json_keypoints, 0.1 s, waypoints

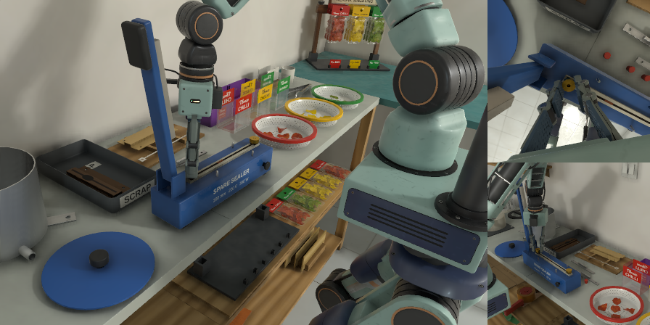R 411 182 890, 0 6 -100, 65 -76 -4, 23. Base. Camera -65 735 1307, 47 -74 -49, -82 -57 7
{"arm": {"points": [410.9, 175.0, 1009.8, 397.5, 198.1, 890.9, 425.1, 165.6, 889.1]}, "base": [0.0, 0.0, 0.000]}

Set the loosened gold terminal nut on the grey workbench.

{"arm": {"points": [409.9, 174.2, 1009.2, 395.9, 194.2, 890.1, 424.2, 167.5, 888.7]}, "base": [0.0, 0.2, 0.000]}
